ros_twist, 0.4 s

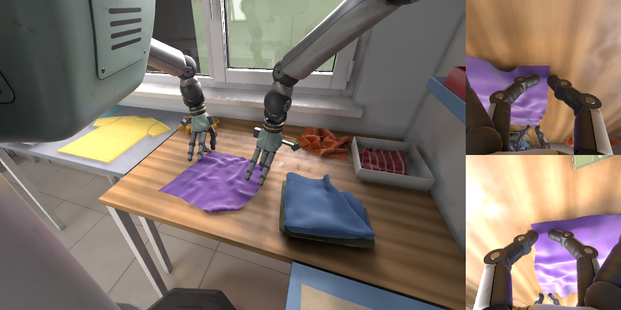R 426 -301 20, 2 10 -99, -90 43 2, 13, tips 0 -16 145, 23 103 129, 0 14 147, -23 102 129. L 538 -91 21, -13 -21 -97, 91 -40 -3, 10, tips 0 15 145, 23 -102 129, 0 -13 146, -23 -103 129. Base. Camera -160 -244 482, 81 8 -58, 6 -100 -5

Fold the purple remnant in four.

right_twist: {linear: {x: -0.010, y: 0.007, z: 0.019}, angular: {x: -0.03, y: -0.03, z: 0.00}}
right_gripper: {position: 0.028}
right_thumb: {thumb_x: 0.000, thumb_y: 0.001, thumb_z: 0.000}
right_index: {index_x: 0.000, index_y: 0.000, index_z: 0.000}
right_middle: {middle_x: 0.000, middle_y: 0.004, middle_z: -0.001}
right_ring: {ring_x: 0.000, ring_y: 0.000, ring_z: 0.000}
left_twist: {linear: {x: -0.021, y: 0.006, z: 0.015}, angular: {x: -0.02, y: -0.06, z: 0.02}}
left_gripper: {position: 0.029}
left_thumb: {thumb_x: 0.000, thumb_y: 0.000, thumb_z: 0.001}
left_index: {index_x: 0.000, index_y: 0.000, index_z: 0.000}
left_middle: {middle_x: 0.000, middle_y: -0.012, middle_z: 0.001}
left_ring: {ring_x: 0.000, ring_y: 0.000, ring_z: 0.000}
cmd_vel: {linear: {x: 0.000, y: 0.000}, angular: {z: 0.000}}
